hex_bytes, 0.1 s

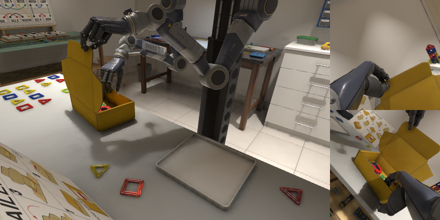R -216 353 847, -10 97 -24, -37 -26 -89, 52, tips 15 13 124, 23 80 125, 6 80 125, -10 40 66, -21 39 59. L -235 138 660, -61 76 -22, 58 62 53, 0, tips 16 -41 123, 24 -53 126, 5 -52 124, -9 -41 58, -21 -40 53. Base. Camera 1209, 1 47 88, 100 -3 0

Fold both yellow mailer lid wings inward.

80080080080080080076C8008008008008008008008008008008008008008008007F18508108C67F081CFFF7F180E8097F980D7F38008008007F47F77FC800800800800800800
